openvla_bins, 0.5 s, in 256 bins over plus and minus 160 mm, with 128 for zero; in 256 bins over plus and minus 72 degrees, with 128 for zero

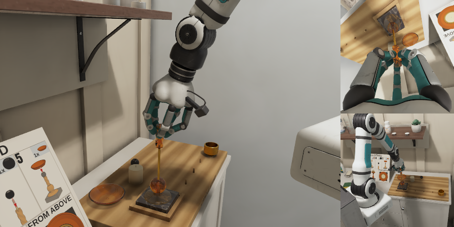R -25 41 722, -32 84 44, -90 -41 12, 17, tips 0 -16 146, 15 -5 147, 9 13 146, -11 13 146, -15 -5 146. Camera 502, 4 -95 -30

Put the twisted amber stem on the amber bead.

127 160 138 128 128 128 3 128 128 128 128 128 128 128 128 128 128 128 128 128 128 128
